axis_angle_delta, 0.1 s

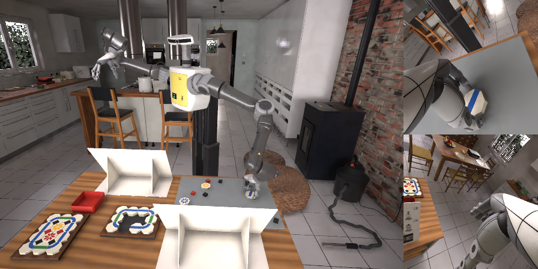R 549 -119 1444, 0 0 -100, 100 0 0, 104, tips 9 -10 133, 25 112 135, 7 113 135, -11 113 131. L 86 673 878, 0 -1 -100, 22 98 -1, 36, tips 13 -14 134, 16 -87 136, 7 -47 80, -11 -43 71. Base. Camera 893 1291 1609, -56 -74 -37, -80 60 1

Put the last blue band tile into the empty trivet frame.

right position: 0.0 0.0 0.0
left position: 0.0 0.0 0.0; gripper: 3.4; thumb: 0.0 -0.2 0.0; index: 0.0 0.3 0.0; ring: 0.0 0.0 0.0
base: 0.0 0.0 0.0
